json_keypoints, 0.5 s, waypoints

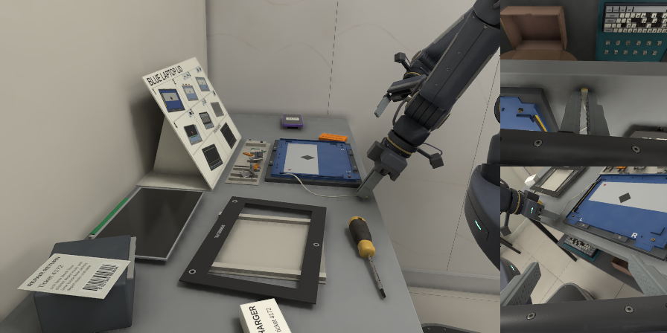R 361 -288 139, 35 78 -52, 74 -57 -35, 110. L 421 50 17, 47 4 -88, -8 100 0, 7. Base. Camera 427 888 396, 28 -88 -37, -95 -31 1
{"right": {"points": [319.3, -380.8, 201.7, 312.5, -250.6, 161.5, 409.2, -324.5, 115.9]}, "left": {"points": [365.4, 45.3, 123.3, 420.2, 63.6, 17.3, 422.5, 36.8, 17.2]}, "base": [0.0, 0.0, 0.000]}

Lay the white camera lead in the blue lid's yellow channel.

{"right": {"points": [319.2, -380.7, 201.8, 312.5, -250.4, 161.4, 409.3, -324.4, 116.1]}, "left": {"points": [361.7, 11.1, 160.4, 412.4, 31.3, 52.8, 415.7, 4.8, 52.7]}}
